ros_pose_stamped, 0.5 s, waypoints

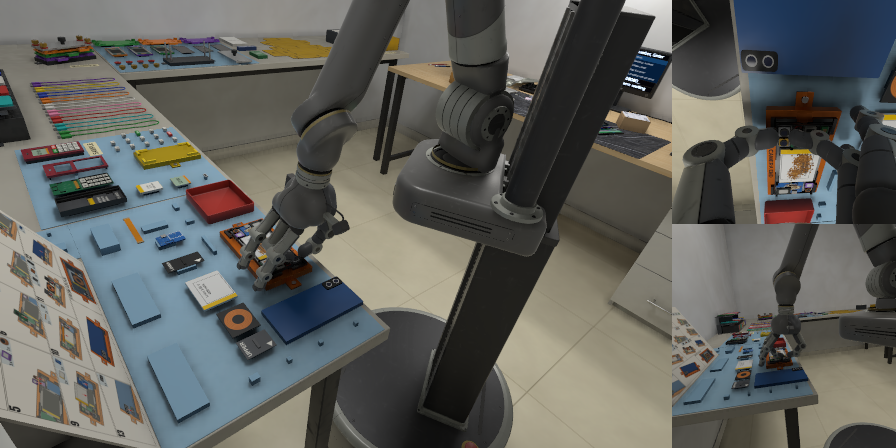R 301 298 29, 12 2 -99, 50 86 8, 11, tips 0 -19 158, 30 95 176, 0 16 161, -30 95 176. Base. Camera 48 863 534, 25 -79 -56, -92 -37 10
pose: {position: {x: 0.3012, y: 0.2981, z: 0.0287}, orientation: {x: 0.261, y: 0.964, z: 0.027, w: 0.054}}
gripper: {position: 0.0111}
thumb: {thumb_x: 0.0000, thumb_y: -0.0187, thumb_z: 0.1576}
index: {index_x: 0.0303, index_y: 0.0949, index_z: 0.1761}
middle: {middle_x: 0.0000, middle_y: 0.0157, middle_z: 0.1608}
ring: {ring_x: -0.0303, ring_y: 0.0949, ring_z: 0.1761}
base: {forward: 0.0000, left: 0.0000, turn_left: 0.000}

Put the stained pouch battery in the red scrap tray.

pose: {position: {x: 0.3233, y: 0.2956, z: 0.0469}, orientation: {x: 0.265, y: 0.962, z: 0.030, w: 0.060}}
gripper: {position: 0.0547}
thumb: {thumb_x: 0.0000, thumb_y: -0.0400, thumb_z: 0.1625}
index: {index_x: 0.0303, index_y: 0.1192, index_z: 0.1607}
middle: {middle_x: 0.0000, middle_y: 0.0380, middle_z: 0.1645}
ring: {ring_x: -0.0303, ring_y: 0.1194, ring_z: 0.1606}
base: {forward: 0.0003, left: 0.0000, turn_left: 0.000}
